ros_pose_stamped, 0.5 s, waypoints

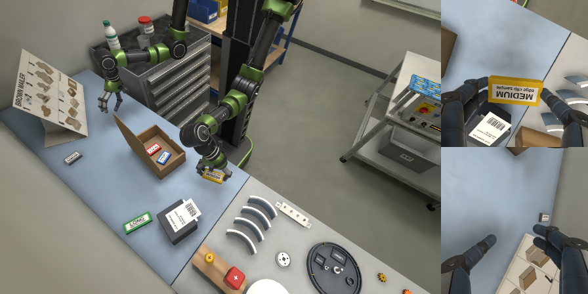R 606 -312 958, 62 17 -77, 74 20 64, 58, tips 0 -38 146, 12 38 147, -12 37 147. L 588 321 987, 0 0 -100, -30 95 0, 77, tips 0 48 145, 12 -46 147, -12 -47 147. Base. Camera 895 521 1711, -49 -29 -82, -59 80 7
right_pose: {position: {x: 0.6062, y: -0.3118, z: 0.9582}, orientation: {x: 0.570, y: 0.747, z: 0.271, w: 0.210}}
right_gripper: {position: 0.0583}
right_thumb: {thumb_x: 0.0000, thumb_y: -0.0379, thumb_z: 0.1455}
right_index: {index_x: 0.0115, index_y: 0.0375, index_z: 0.1467}
right_middle: {middle_x: -0.0115, middle_y: 0.0375, middle_z: 0.1468}
left_pose: {position: {x: 0.5881, y: 0.3207, z: 0.9868}, orientation: {x: 0.153, y: -0.988, z: 0.002, w: 0.002}}
left_gripper: {position: 0.0774}
left_thumb: {thumb_x: 0.0000, thumb_y: 0.0481, thumb_z: 0.1452}
left_index: {index_x: 0.0115, index_y: -0.0463, index_z: 0.1467}
left_middle: {middle_x: -0.0115, middle_y: -0.0465, middle_z: 0.1466}
base: {forward: 0.0000, left: 0.0000, turn_left: 0.000}

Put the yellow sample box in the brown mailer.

right_pose: {position: {x: 0.6046, y: -0.3117, z: 0.9593}, orientation: {x: 0.570, y: 0.747, z: 0.271, w: 0.210}}
right_gripper: {position: 0.0586}
right_thumb: {thumb_x: 0.0000, thumb_y: -0.0374, thumb_z: 0.1456}
right_index: {index_x: 0.0115, index_y: 0.0371, index_z: 0.1467}
right_middle: {middle_x: -0.0115, middle_y: 0.0371, middle_z: 0.1468}
left_pose: {position: {x: 0.5864, y: 0.3201, z: 0.9884}, orientation: {x: 0.148, y: -0.989, z: -0.002, w: -0.002}}
left_gripper: {position: 0.0629}
left_thumb: {thumb_x: 0.0000, thumb_y: 0.0308, thumb_z: 0.1437}
left_index: {index_x: 0.0115, index_y: -0.0294, index_z: 0.1457}
left_middle: {middle_x: -0.0115, middle_y: -0.0315, middle_z: 0.1457}
base: {forward: 0.0180, left: 0.0000, turn_left: 0.000}
